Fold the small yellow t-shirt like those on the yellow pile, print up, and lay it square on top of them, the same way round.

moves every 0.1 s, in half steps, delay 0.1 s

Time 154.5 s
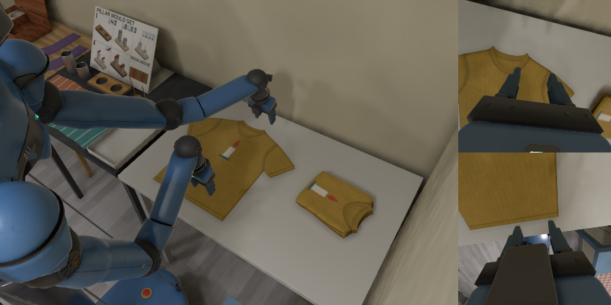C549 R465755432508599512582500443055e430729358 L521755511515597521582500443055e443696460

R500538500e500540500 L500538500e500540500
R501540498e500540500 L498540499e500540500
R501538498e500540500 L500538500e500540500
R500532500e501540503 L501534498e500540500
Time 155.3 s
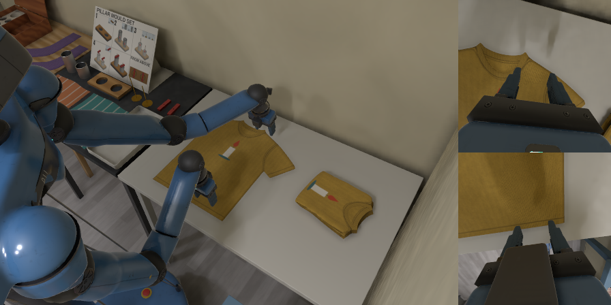C549 R465770431508599511582500443055e431745359 L521770511515597521582500443055e443713460

hold
hold
hold
R500506500 L502504501500502500500
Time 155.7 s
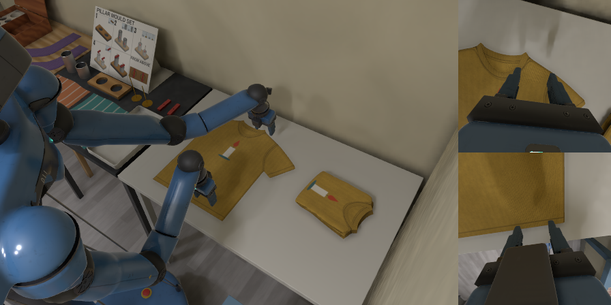C549 R465770431508599512582500443055e431745359 L521769511515597521582500443055e443713460

R500512500497502501500 L503510499
R500518500494502504500 L503516499
R500522500494500504500 L504522500
R502524501494500504500 L506522500500502500500
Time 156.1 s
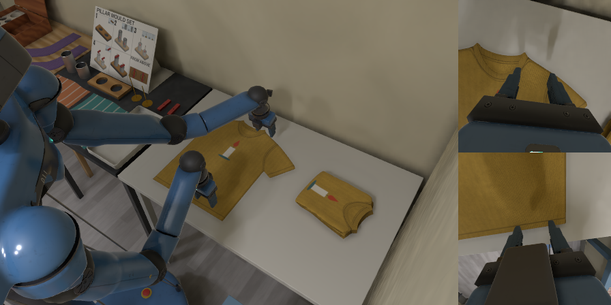C549 R465773432506599509582500442055e431744359 L522772511515597521582500442055e443712460

R503526499491502505500 L507524498
R501524498491502505500 L507524498498502499500
R500524500494502504500 L506522500
R500518500497502503500 L502516501
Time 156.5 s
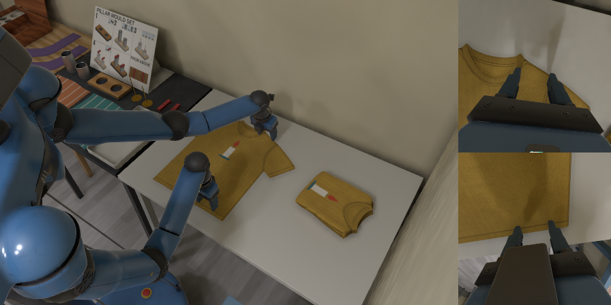C549 R465778431502600503581500441055e432744360 L523778511515597520581500441055e445708461

R500512500497500501500 L503510499
R500510500 L503508499
R500508500 L500506500
R500506500 L500506500
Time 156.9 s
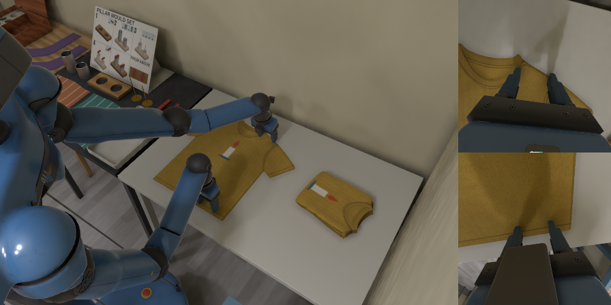C549 R466781432502600501581500441055e432743361 L524780511515597520581500441055e447705462

R500506500 L500506500
R498506499 L500506500
R498506499 L498506499
hold
